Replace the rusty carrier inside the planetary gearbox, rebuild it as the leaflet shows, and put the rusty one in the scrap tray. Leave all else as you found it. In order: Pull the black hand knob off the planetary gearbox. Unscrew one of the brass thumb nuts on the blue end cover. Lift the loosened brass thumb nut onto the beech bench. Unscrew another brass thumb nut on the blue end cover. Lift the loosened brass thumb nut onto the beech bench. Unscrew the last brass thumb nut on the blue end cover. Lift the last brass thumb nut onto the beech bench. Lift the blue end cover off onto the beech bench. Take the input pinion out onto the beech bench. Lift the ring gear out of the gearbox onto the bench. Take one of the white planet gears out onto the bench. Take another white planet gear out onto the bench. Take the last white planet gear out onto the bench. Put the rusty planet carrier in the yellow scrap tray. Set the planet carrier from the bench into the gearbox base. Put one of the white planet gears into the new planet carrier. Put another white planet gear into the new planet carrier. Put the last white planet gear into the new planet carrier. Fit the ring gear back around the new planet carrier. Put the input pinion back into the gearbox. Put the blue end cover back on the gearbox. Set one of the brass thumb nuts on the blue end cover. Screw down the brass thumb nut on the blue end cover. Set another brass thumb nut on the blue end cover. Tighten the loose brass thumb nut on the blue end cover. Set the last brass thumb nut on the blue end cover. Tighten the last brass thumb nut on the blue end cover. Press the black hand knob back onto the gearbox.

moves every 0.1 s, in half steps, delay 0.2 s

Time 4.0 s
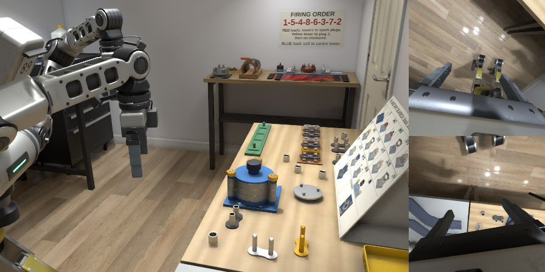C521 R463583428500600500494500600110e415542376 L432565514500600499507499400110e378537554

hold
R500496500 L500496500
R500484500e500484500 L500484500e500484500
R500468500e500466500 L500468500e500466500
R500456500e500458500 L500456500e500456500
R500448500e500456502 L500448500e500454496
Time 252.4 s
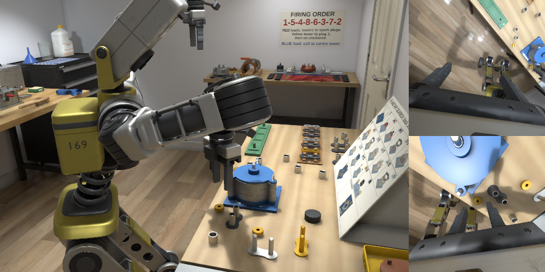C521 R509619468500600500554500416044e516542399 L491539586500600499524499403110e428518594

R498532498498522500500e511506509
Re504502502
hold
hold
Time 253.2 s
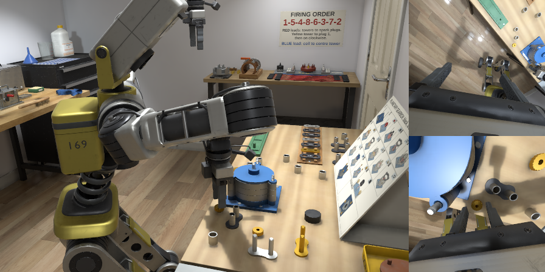C521 R507632467500600500525500403041e519547402 L491539586500600499524499403110e428518594

R500516500
hold
hold
hold
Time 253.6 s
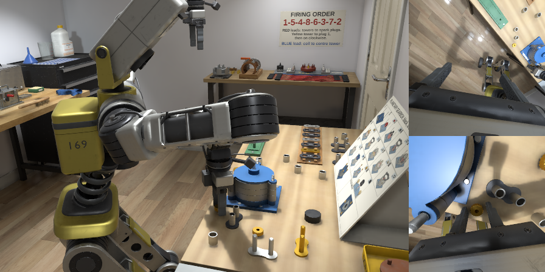C521 R507638466500600501525500403041e521551403 L491539586500600499524499403110e428518594

R500498500500500500460
hold
hold
hold
R500494500
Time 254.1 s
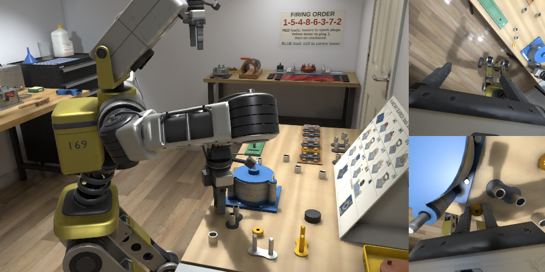C521 R507638467500600500525500403026e521551403 L491539586500600499524499403110e428518594

R500486500
R500478500500494500500
R500478500500486500500
R500476500500474500500e492482499
R500474500500458500500
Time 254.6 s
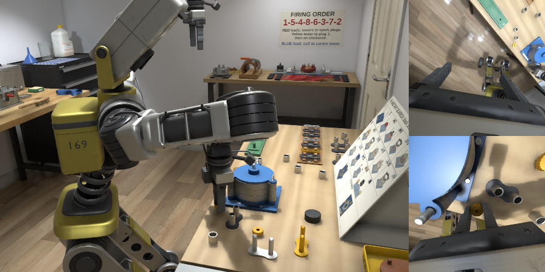C521 R507635467500600501527501404026e520549402 L491539586500600499524499403110e428518594

R500472500500440500500
R500468500500426500500
R500464500500414500500
R500460500500408500500e487484491
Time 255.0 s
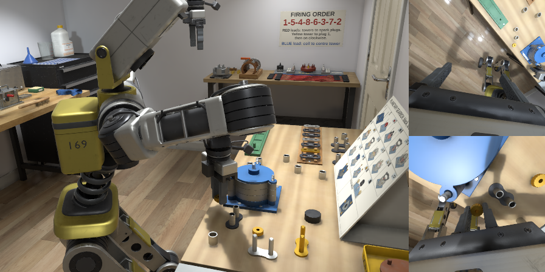C521 R507629467500600501555501417026e518546401 L491539586500600499524499403110e428518594

R500458502500406500500e487482493
R502456504500404498500e491488493
R504458504500404500500e494494494
R504462506500404500500e496496496
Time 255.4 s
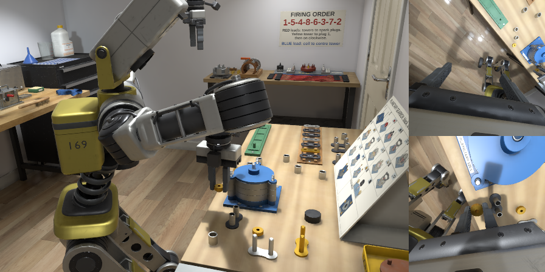C521 R507621467500600501595500470026e516543399 L491539586500600499524499403110e428518594

R507466508500404500500e498498502
R509470511500404500500
R511476513500404500500
R511480515500404500500
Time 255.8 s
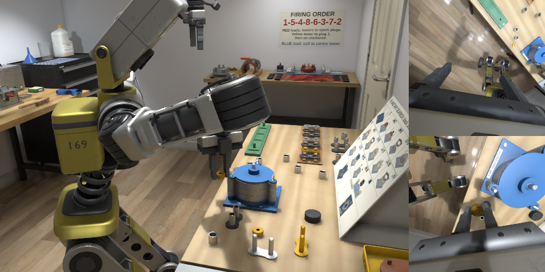C521 R508612468500600500591500542026e515542398 L491539586500600499524499403110e428518594

R511482517500404500500e509504515
R513486517500404500500e509502517
R516490519500404498500e511506517
R516494521500404498500e514510519
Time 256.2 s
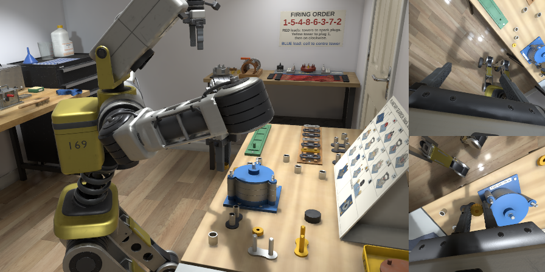C521 R511607471500600500539500592026e517543400 L491539586500600499524499403110e428518594

R516496519500406500500e514514519
R513500517500406500500e513516515
R511506513500410500500e511516513
R509510511500418500500e509514511
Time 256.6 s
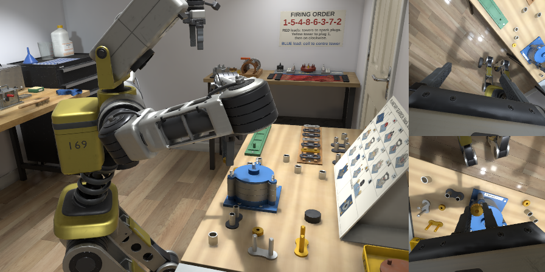C521 R514605475500600500477500597026e520545404 L491539586500600499524499403110e428518594

R505512508500432500500
R504514506500448498500
R502516504500466498500
R500514502500482500500
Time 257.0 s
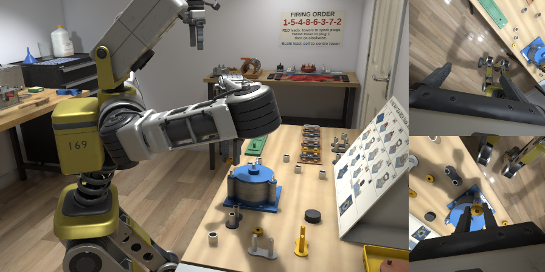C521 R516607478500600500423500563026e522549406 L491539586500600499524499403110e428518594

R500510500
hold
hold
R500500500500500500500
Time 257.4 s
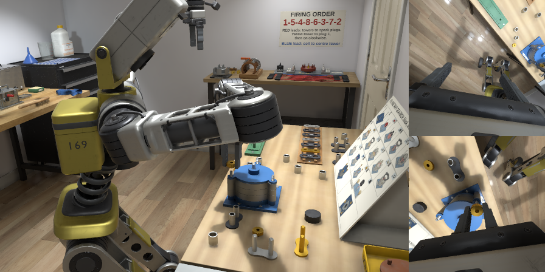C521 R516610479500600500410500544026e523551407 L491539586500600499524499403110e428518594

hold
R500504500
R500512500
R500514500
R500512500
R498512500502500502500
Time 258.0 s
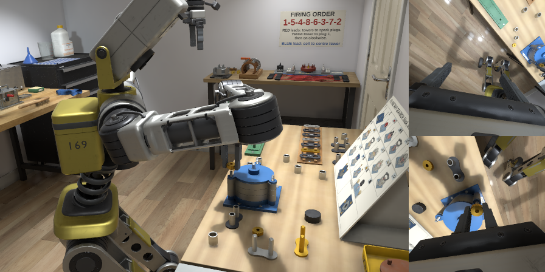C521 R516612479500600500410500544026e523552407 L491539586500600499524499403110e428518594

R500512500
R502514500500500500500
R500510500
R500506502
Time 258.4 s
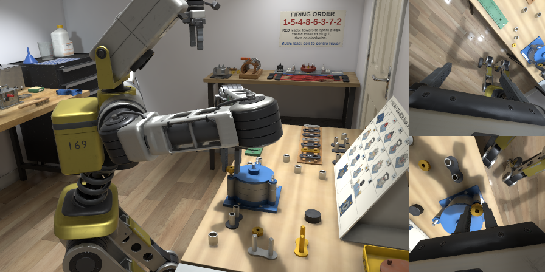C521 R516614478499600501410499544026e523554407 L491539586500600499524499403110e428518594

hold
hold
R502504502500548500500
R502504502500596500500e498488500
